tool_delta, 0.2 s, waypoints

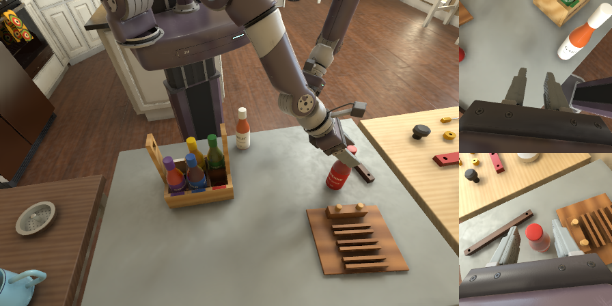R 285 462 386, 71 70 -10, -14 0 -99, 56. L 173 478 590, -48 75 -46, -69 0 72, 32. Base. Camera 614, -5 75 66, 100 7 0

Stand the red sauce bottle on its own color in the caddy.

R500500500500500500500 L500500500 B500500500
